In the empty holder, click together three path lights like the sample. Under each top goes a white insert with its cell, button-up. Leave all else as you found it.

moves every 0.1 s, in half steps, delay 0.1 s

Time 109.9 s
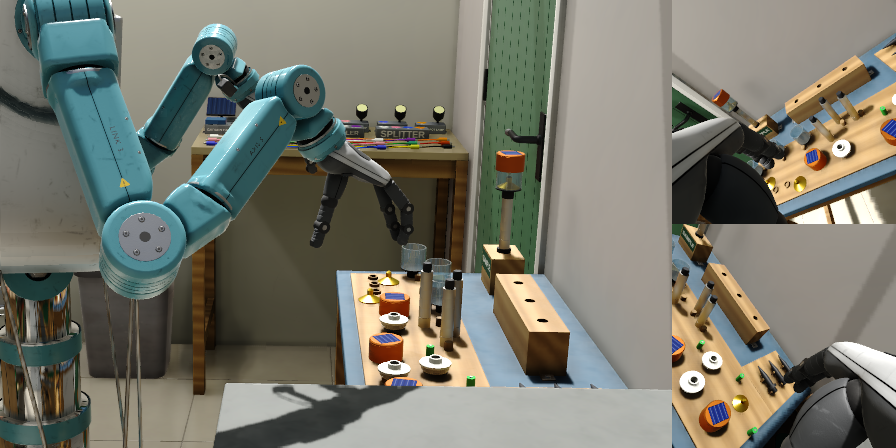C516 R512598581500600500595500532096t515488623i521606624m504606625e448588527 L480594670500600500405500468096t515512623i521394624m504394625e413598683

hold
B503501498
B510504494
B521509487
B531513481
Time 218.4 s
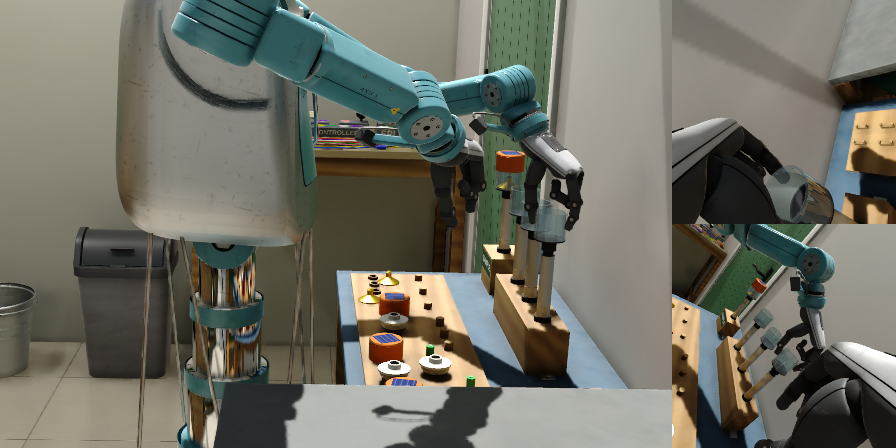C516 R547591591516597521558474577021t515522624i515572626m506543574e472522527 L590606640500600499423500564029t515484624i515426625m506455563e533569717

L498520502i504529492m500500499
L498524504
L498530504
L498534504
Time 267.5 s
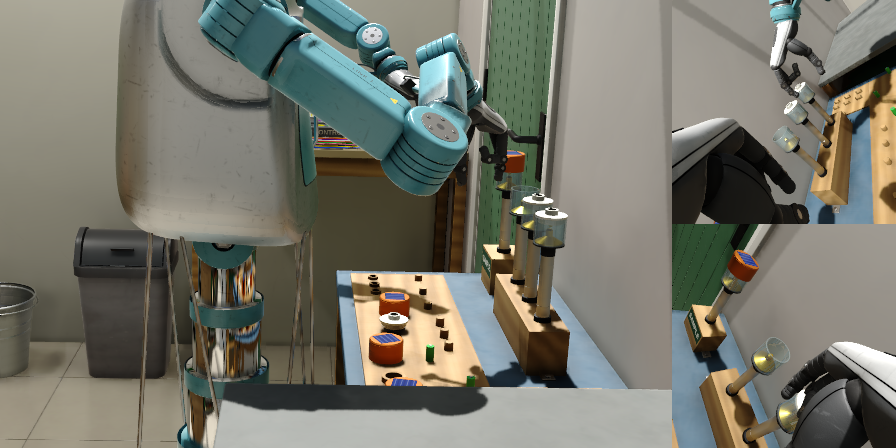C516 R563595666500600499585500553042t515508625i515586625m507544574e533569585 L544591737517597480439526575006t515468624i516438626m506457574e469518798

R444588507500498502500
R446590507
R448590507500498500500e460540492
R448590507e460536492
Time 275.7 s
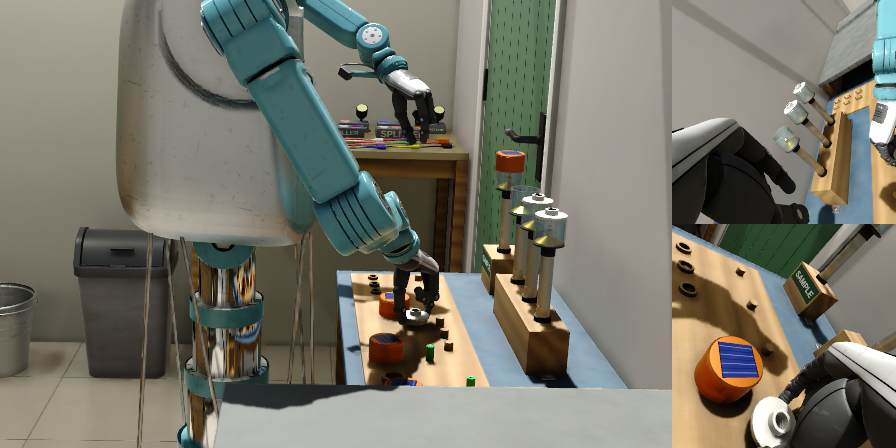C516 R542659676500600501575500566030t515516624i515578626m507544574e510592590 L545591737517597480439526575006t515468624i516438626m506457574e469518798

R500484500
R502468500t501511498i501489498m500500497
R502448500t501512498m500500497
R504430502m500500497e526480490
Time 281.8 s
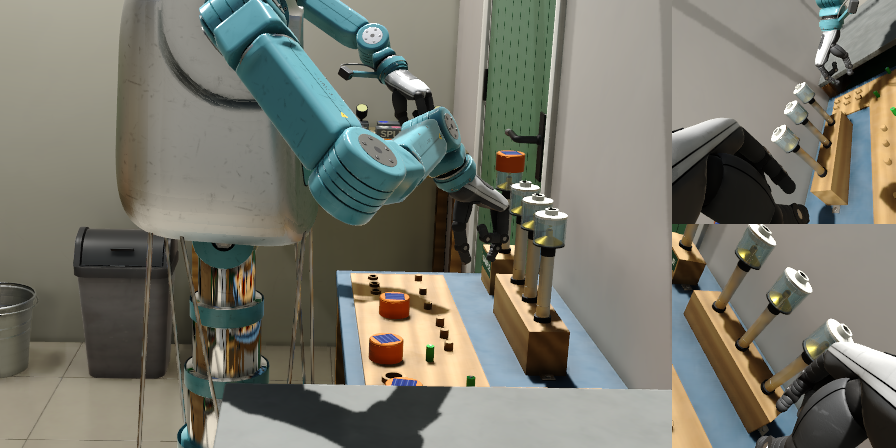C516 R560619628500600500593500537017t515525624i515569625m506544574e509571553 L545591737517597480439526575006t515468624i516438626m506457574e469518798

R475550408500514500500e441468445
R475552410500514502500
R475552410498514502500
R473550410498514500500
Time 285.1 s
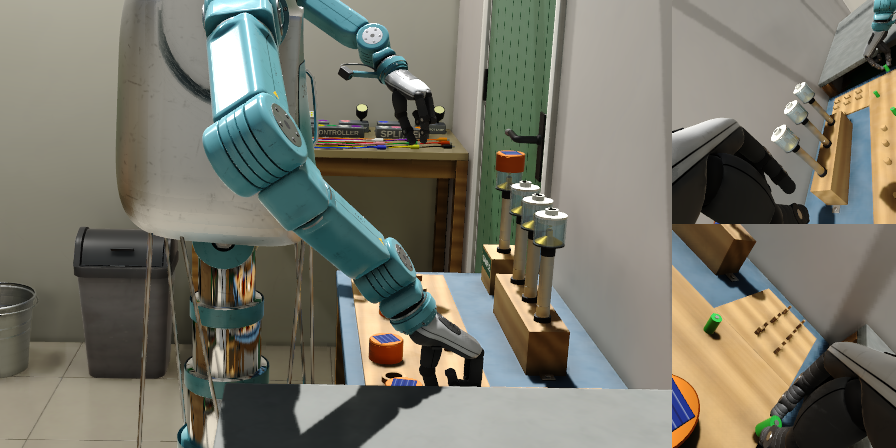C516 R545653574500600500600500510002t515534624i517557625m506544571e480559534 L544591737517597480439526575006t515468624i516438626m506457574e469518798

R531438546500494500500m500500497e526484498
R541434559500492500500
R545432565500490500500m500500497
R545432567502490500500
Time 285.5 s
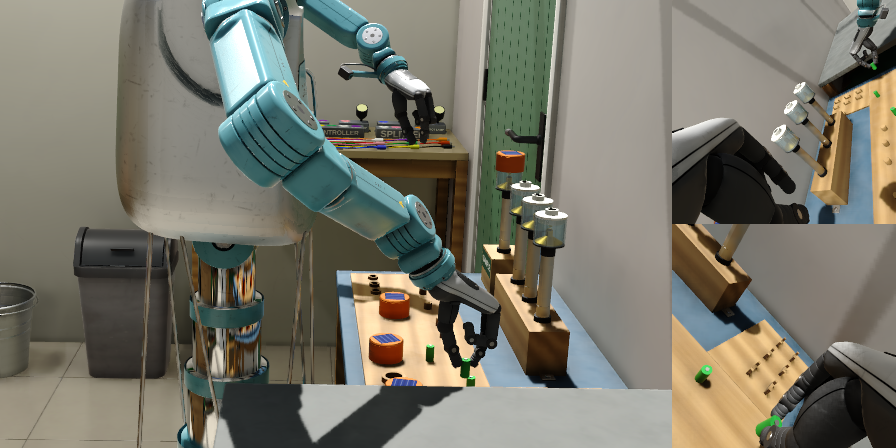C516 R552640584500600500599500514002t515534624i516557625m506544568e484556533 L545591737517597480439526575006t515468624i516438626m506457574e469518798

R547430565502492500500
R547430567500492500500m500500497
R547430567500490500500
R547430567500490500500
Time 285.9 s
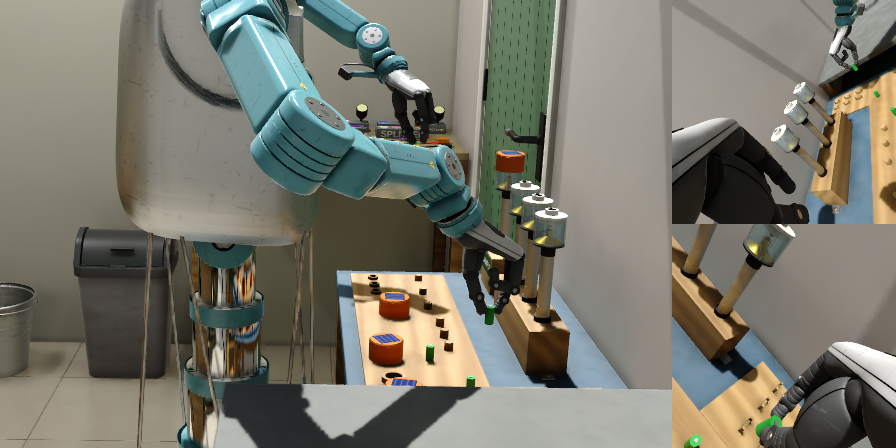C516 R562625599500600500598500521002t515534624i516557625m506545565e493558536 L545591737517597480439526575006t515468624i516438626m506457574e469518798

R545432567500490500500m500501498
R545434569500492500500
R547434569502492500500
R549434569502492500500e573496549
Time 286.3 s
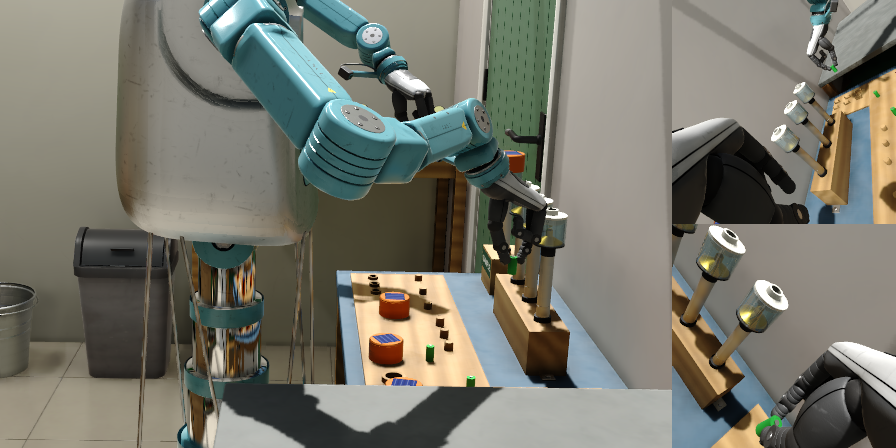C516 R572610613500600500596500527002t515534624i516557625m506546563e506561544 L544591737517597480439526575006t515468624i516438626m506457574e469518798

R547436571500490500500
R547438571500490500500
R547438571500492500500
R545442569500492500500
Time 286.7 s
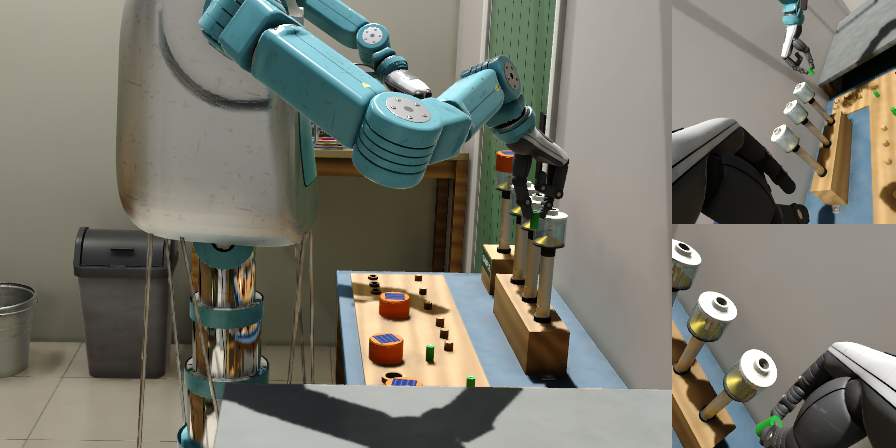C516 R581598626499600500594501533003t515534624i516557625m506546563e521560555 L545591737516597480439526575006t515468624i516438626m506457574e469518798

R539460560500492500500
R531482548500492498500
R520504528
R508520510502498500500
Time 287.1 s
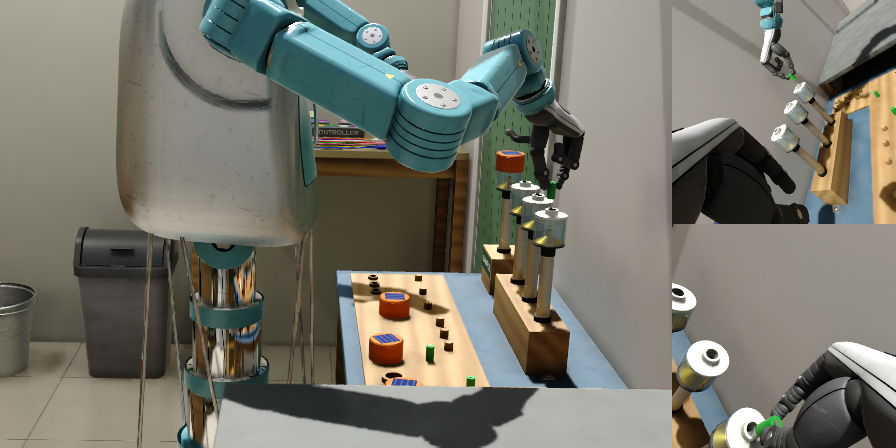C516 R590590640499600500592501539003t515534624i516557625m506546563e532557568 L545591737516597480439526575006t515468624i516438626m506457574e469518798

R500518500
hold
hold
hold
R500504500500500498500
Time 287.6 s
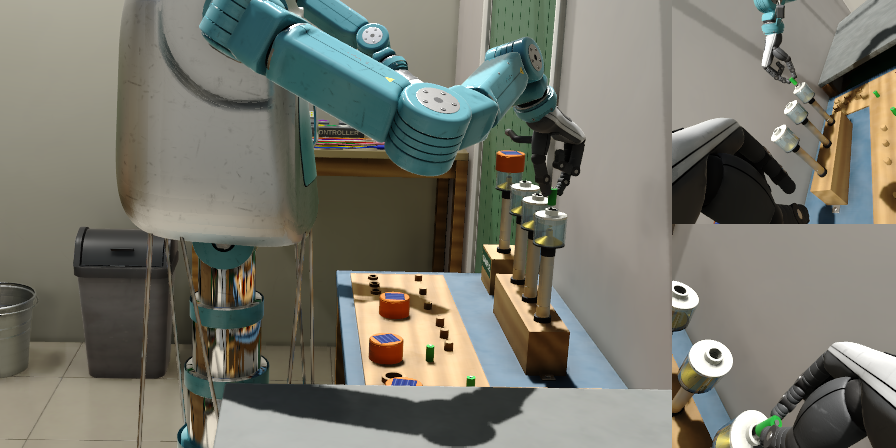C516 R590592640499600501592501540003t515534624i516557625m506546563e532559569 L544591737517597480439526575006t515468624i516438626m506457574e469519798

R502508500500500496500
R502512500
R500514500
R500518498
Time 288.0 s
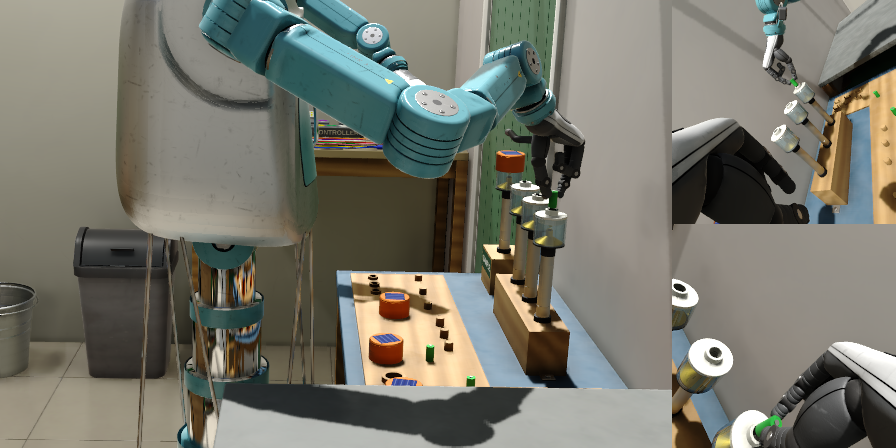C516 R591594640501600501592499540003t515534624i516557625m506546563e531560568 L545591737517597480439526575006t515468624i516438626m506457574e469519798

R500518500
R500512500
hold
hold
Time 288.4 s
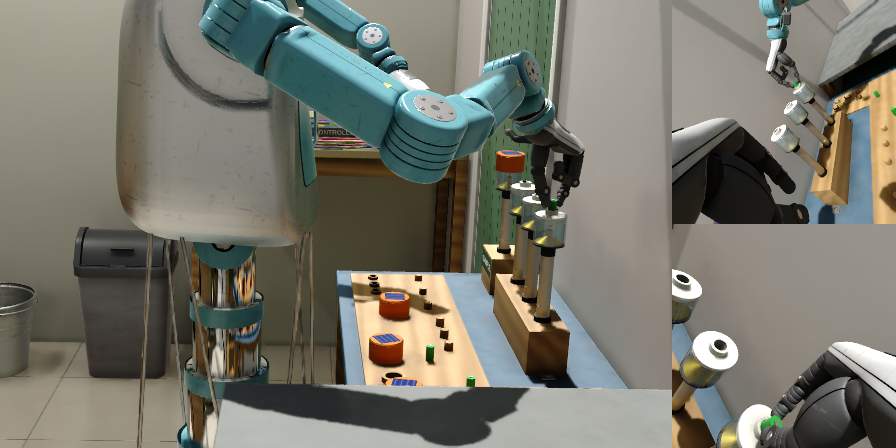C516 R591597640501600501592499540003t515534624i516557625m506546563e530561568 L545591737517597480439526575006t515468624i516438626m506457574e469519798

hold
R500502500t500505499i501495499
R500504500t500501500i500499500
Rt500499500i500501500
Rt500498500i499501500
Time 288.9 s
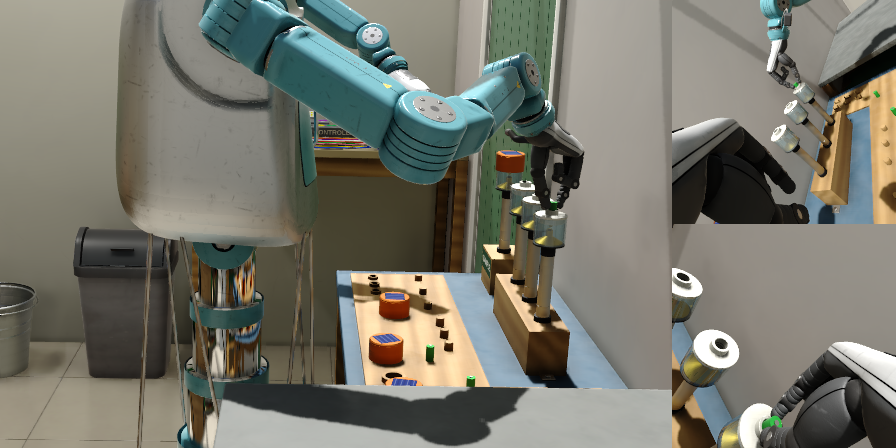C516 R591598640501600501592499540004t515533624i516558626m506546563e530561568 L545591737517597480439526575006t515468624i516438626m506457574e469519798

Ri500502500
Rt501497500i500503500
Rt500496500i499506500m500498503
R500494500i499506500m500499504
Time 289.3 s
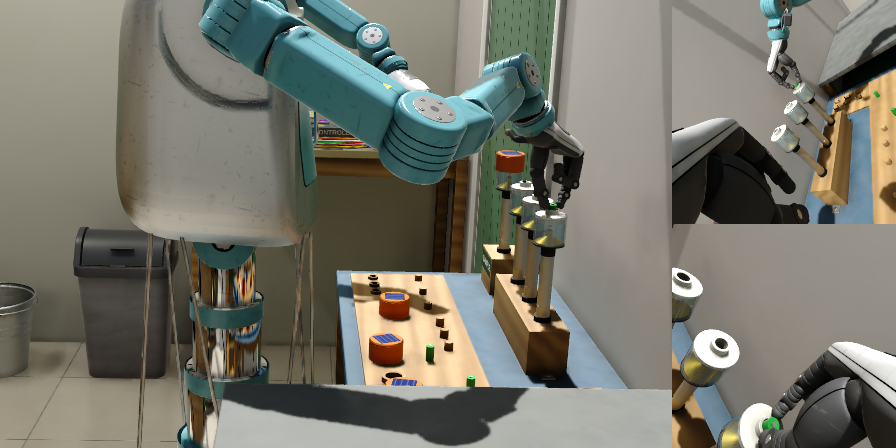C516 R591598640501600501592499540008t515530624i516560626m506546563e530561568 L545591737517597480439526575006t515468624i516438626m506457574e469519798

R500480500m500499507
R498472490m500500504
R496474472500502500500m500498505
R495492448500504500500t500497500i500503500m500499504
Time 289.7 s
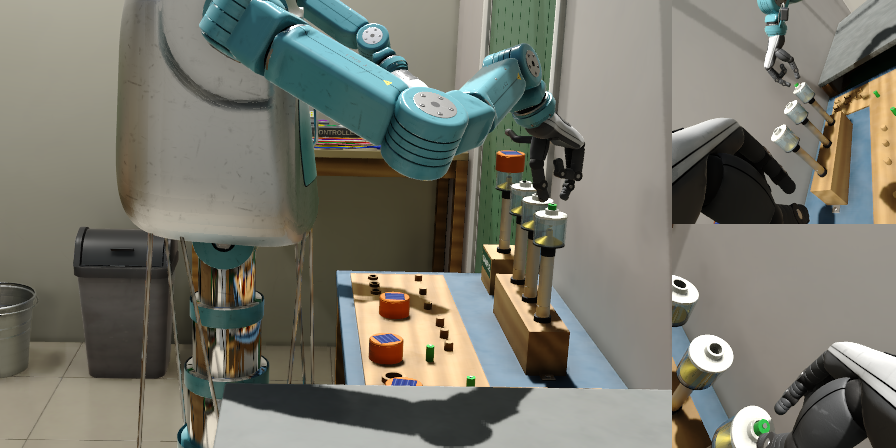C516 R590593639501600501592499540012t515528624i515566626m506544569e530560568 L545591737517597480439526575006t515468624i516438626m506457574e469519798

R491520426500506500500e463494444
R483546418500506502500m500500502
R471562424500506502500m500501502
R463574440500506500500
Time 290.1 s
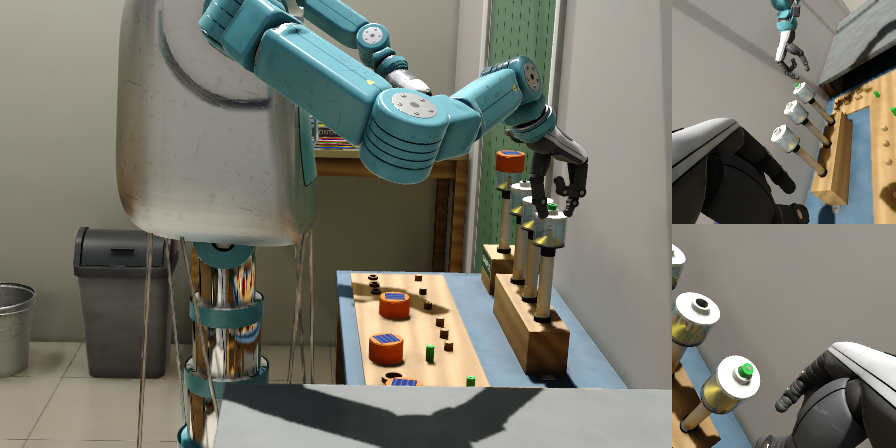C516 R587599624500600501593499536016t515525624i515569626m506543573e523559557 L545591737517597480439526575006t515468624i516438626m506457574e469518798

R455582455500508500500
R448584467500508500500
R446586473498506500500
R446586475498506502500
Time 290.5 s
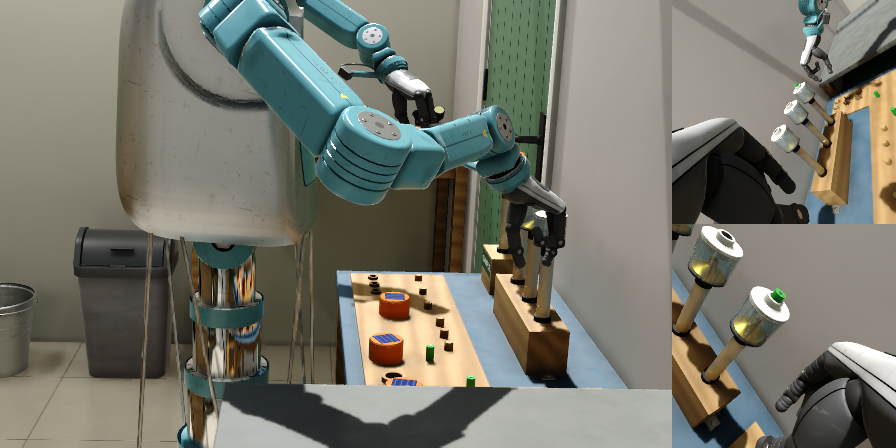C516 R577616614501600501595499531016t515525624i515569626m506544574e511564549 L545591737517597480439526575006t515468624i516438626m506457574e469519798

R444586475500506502500
R446586473500506500500
R446586473500508500500e458518491
R450578477500506500500
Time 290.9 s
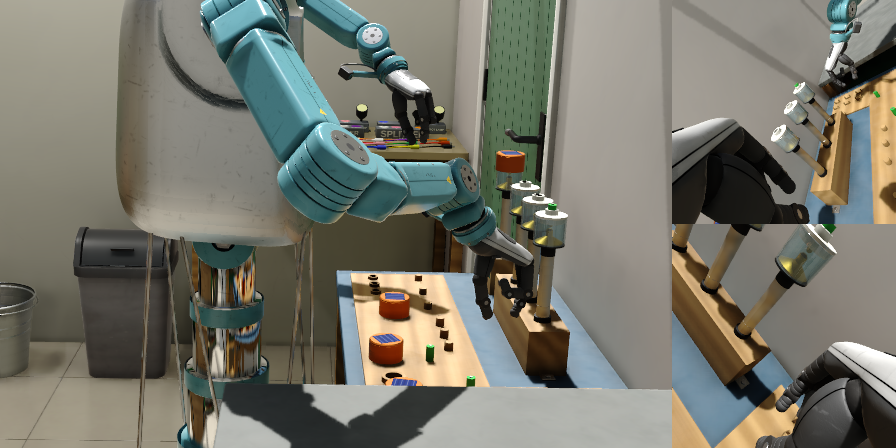C516 R566635609500600500596500527016t515525624i515569626m506544574e500569545 L545591737517597480439526575006t515468624i516438626m506457574e469519798

R458566481500504500500
R468554484498504500500
R480540492
R492524496500502500500
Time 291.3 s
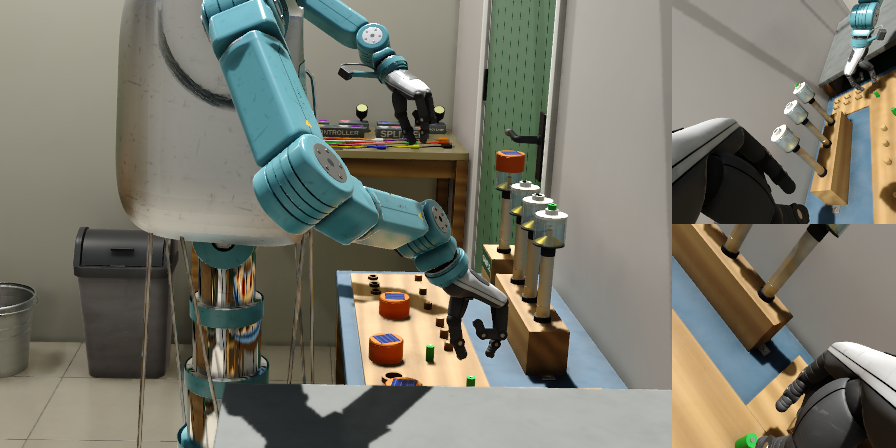C516 R558648605500600500597500523016t515525624i515569626m506544574e493572545 L544591737517597480439526575006t515468624i516438626m506457574e469518798

R498510498
hold
hold
R502506500
R502516500t500503500i500496500
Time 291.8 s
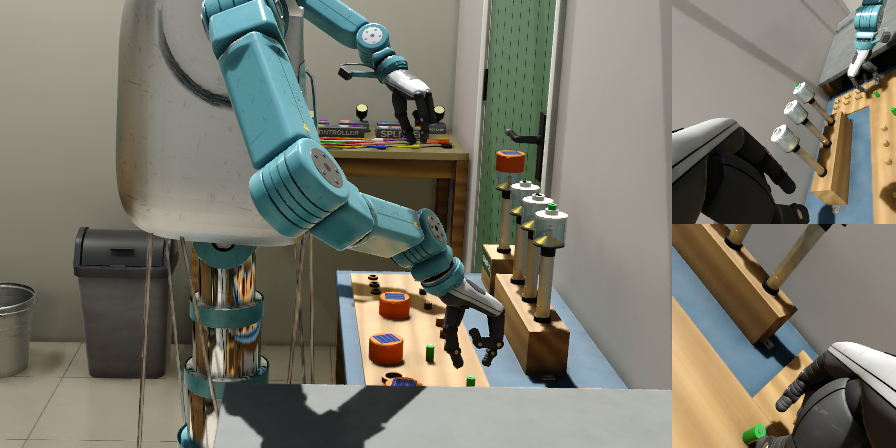C516 R557650605500600500597500523016t515525624i515569626m506544574e492574545 L544591737517597480439526575006t515468624i516438626m506457574e469518798

R500524500t500505500i500494500
R500528500i500494500
R500524500t500504500i500493500
R500518500t500504500i501493500
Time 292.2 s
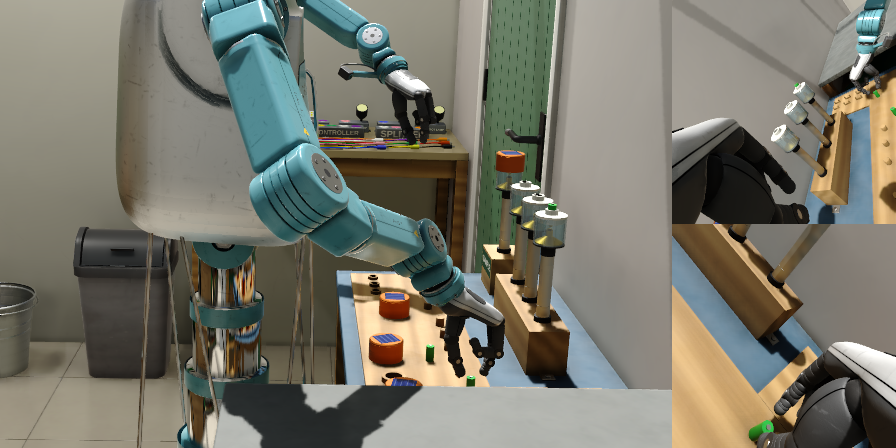C516 R557655605500600500597500523010t515529624i515564626m506544574e492576547 L545591737517597480439526575006t515468624i516438626m506457574e469518798

Ri501493500
R500502500t500504500i501493500
Rt500499500
Rt500504499i501495498m500500499
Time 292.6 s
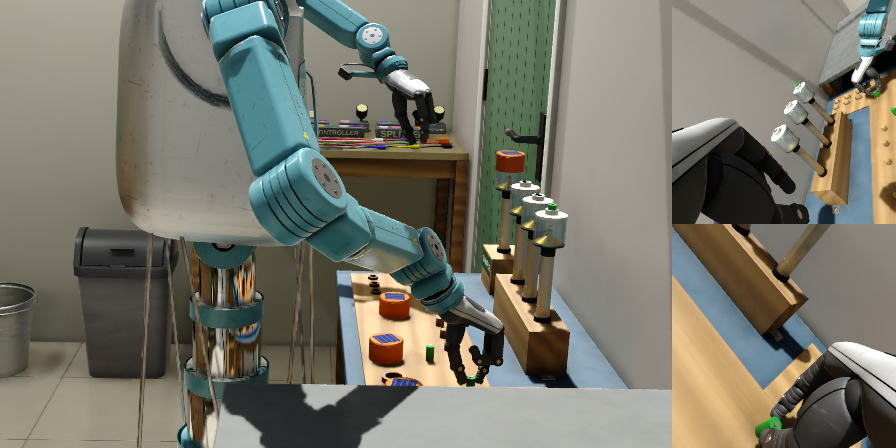C516 R557657605500600500597500523004t515532624i516558626m506544574e492577548 L545591737517597480439526575006t515468624i516438626m506457574e469518798

Rt501508497i502492496m500500497
Rt501512497i501491496
R500498500m500500497
R500486500t501511497i501490497m500500497
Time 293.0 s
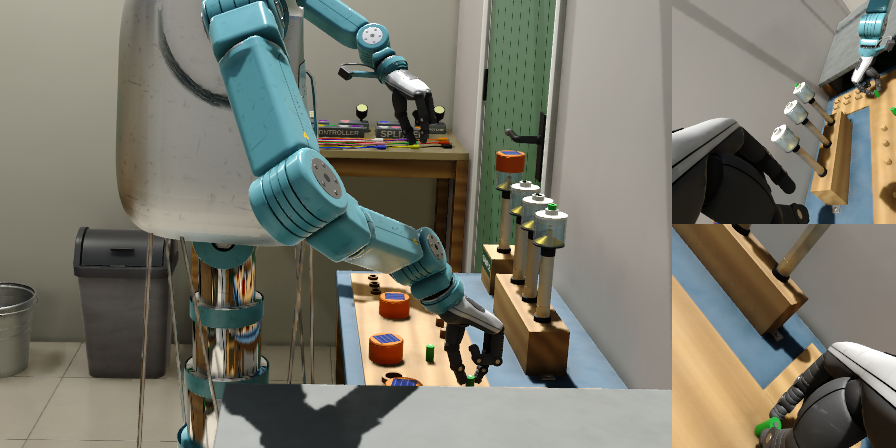C516 R557657605500600500597500523003t515532624i517556625m506544572e492577548 L545591737517597480439526575006t515468624i516438626m506457574e469518798

R500468500m500500497
R502446506i502489496m500500497
R506430514500498500500
R512422536500494500500m500500497e528478494
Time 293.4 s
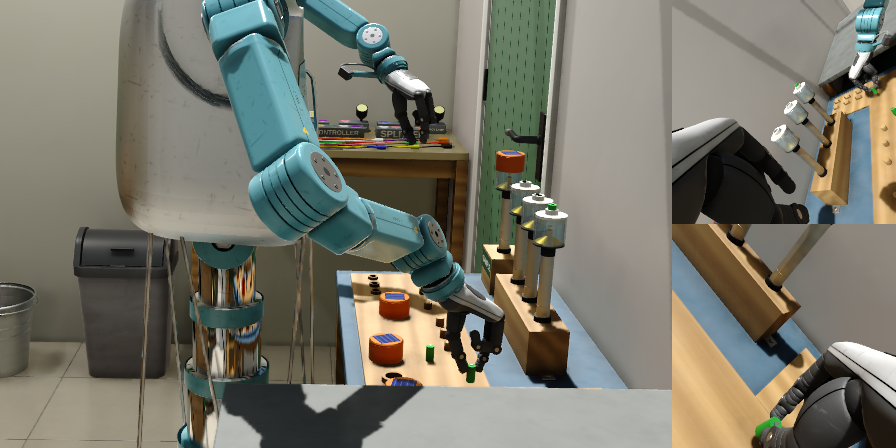C516 R557651605500600500597500523002t515533624i516556626m506544569e492574546 L545591737517597480439526575006t515468624i516438626m506457574e469518798

R519420556500492502500
R523420568500490502500
R525422572500488500500t502510497m500500497
R525422574500490500500
